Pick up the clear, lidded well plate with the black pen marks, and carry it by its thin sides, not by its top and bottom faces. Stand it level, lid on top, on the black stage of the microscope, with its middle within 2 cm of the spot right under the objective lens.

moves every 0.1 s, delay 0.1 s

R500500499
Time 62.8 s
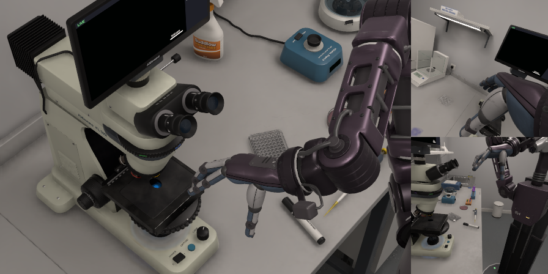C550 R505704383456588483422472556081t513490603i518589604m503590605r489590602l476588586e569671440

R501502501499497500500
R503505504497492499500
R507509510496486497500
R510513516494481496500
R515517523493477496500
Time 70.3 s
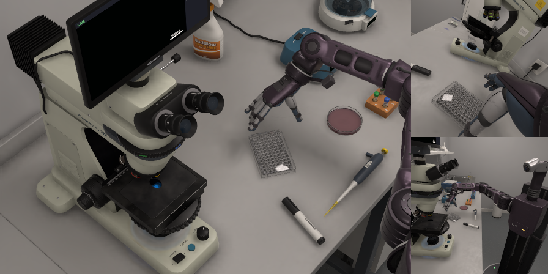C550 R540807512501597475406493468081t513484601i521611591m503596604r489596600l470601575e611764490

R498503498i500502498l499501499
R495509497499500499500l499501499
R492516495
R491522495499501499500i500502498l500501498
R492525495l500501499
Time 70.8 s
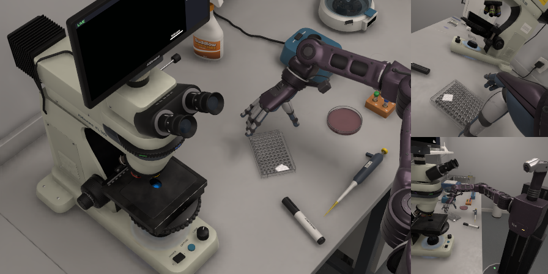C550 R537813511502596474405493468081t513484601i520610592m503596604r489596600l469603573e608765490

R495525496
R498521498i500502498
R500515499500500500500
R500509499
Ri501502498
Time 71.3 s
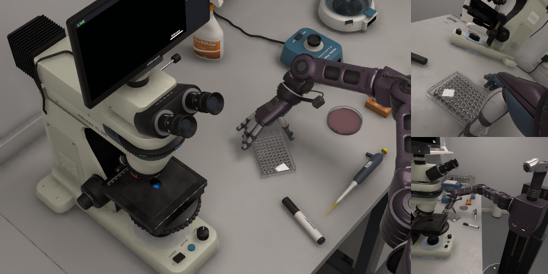C550 R536823510502596473405493469081t513484601i520609593m503596604r489596600l469603572e606767491

hold
hold
Rt500508503i500502498m500494501r501494502
Rt498506502r500494502
Rt497513503m499494501r498494502
Rt497514503i500502498m499494501r498494502
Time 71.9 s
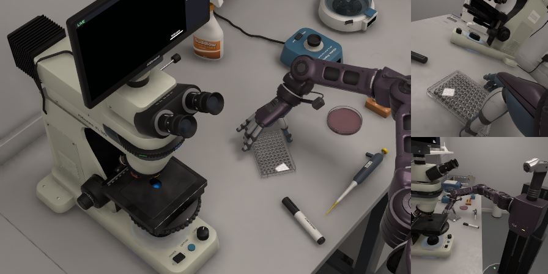C550 R536823510502596473405493469081t512489603i521608594m503591605r489591602l469603572e606767491

Rt499513503m499494501r499494501
Rt502508502m500494501r500494501
Ri500502499
Rt500508502r500494501
Rt496509501
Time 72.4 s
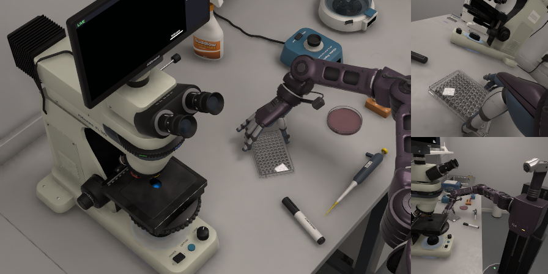C550 R536823510502596473405493469081t513496605i520608594m502589606r487587603l469603572e606767491

Rt493510501i500502499
Rt492511501
hold
hold
R500498499499500505500
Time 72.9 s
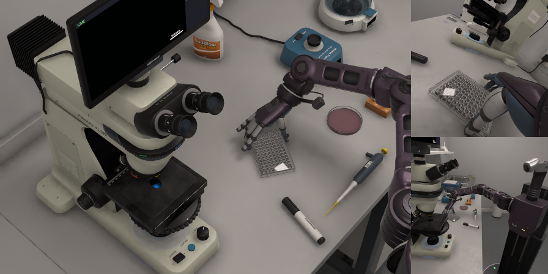C550 R536823510502596473405493469081t507495604i520609593m502589606r486587603l469603572e606767491

R501497499498500509500
R501496499497500511500
R501497499498500509500
R502498499499500505500
R502499499
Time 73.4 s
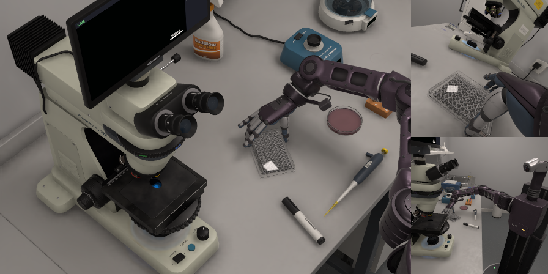C550 R536822510489595471407479469081t506495604i520609593m502589606r486587602l469603572e609769490

R501500499500500497500
R499501499501500495500
hold
hold
hold
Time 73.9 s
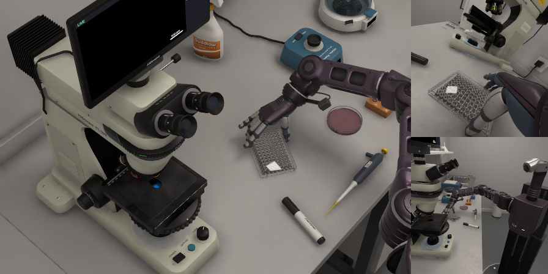C550 R537822510493595471406483469081t506495604i520609593m502589606r486587602l469603572e609769490

R500500499t506498500i500502498m503501499r500501500
hold
Rt506497500m503501499
Rt506499500i500502498r500501500
Rt506499500m499500500
Rt504497499i500502498
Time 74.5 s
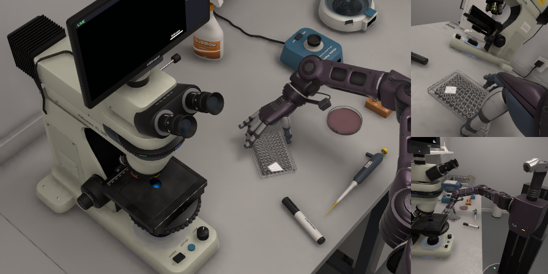C550 R537822510492595471406483469081t514493604i520608594m505591605r486589602l469603572e609769490

Rt500491497m498499501r502501500
Rt498489496
Rt498490496i501502499r502500500
Rt499492496
Rt499494497r501500500
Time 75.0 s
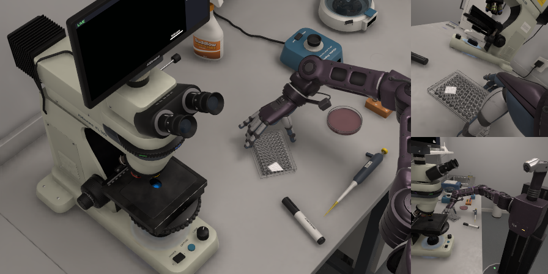C550 R537822510492595471406483469081t515480600i521609593m503590605r489590602l469603572e609769490

Ri500502498
hold
R498500498500500499500t500498499i500504496l501498502
R496501498501500497500
R495502498502500495500
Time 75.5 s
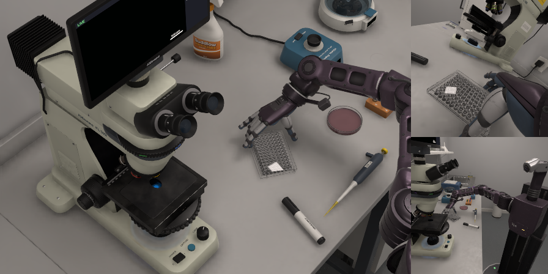C550 R536823510494596471406485469081t514478598i521612590m503590605r489590602l469602574e608768490

R496502498502500493500
R498502498502500493500
R500502499501500495500
R500501499501500497500
hold
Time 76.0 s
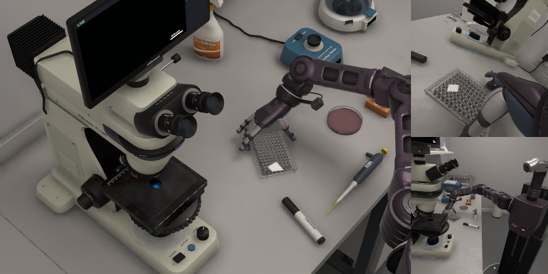C550 R536824510503596474405495469081t514478598i521613589m503590605r489590602l470601574e606767491

R500499498
hold
R500499499
Rt499504502m500495500r500495500
Rt498513505m500483500r500488502
Rt498523506m500483500r500487502
